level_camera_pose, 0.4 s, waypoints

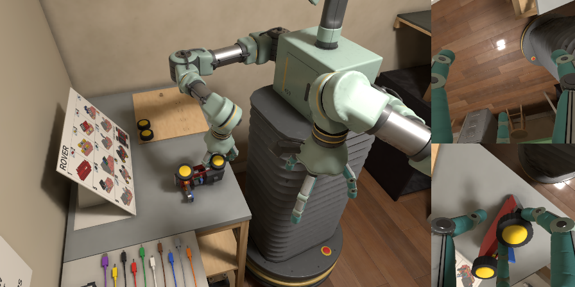R -15 709 729, -12 94 31, 34 33 -88, 59, tips 0 -36 147, 34 19 147, -34 19 147. L 194 512 415, 0 100 0, -41 0 91, 142, tips 0 82 147, 71 -41 147, -71 -41 147. Base. Camera 825, -2 67 74, 100 2 0
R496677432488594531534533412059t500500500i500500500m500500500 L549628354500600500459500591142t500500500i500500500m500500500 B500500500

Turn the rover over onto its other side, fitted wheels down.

R492677441498600507536507407045i489498498m510498498
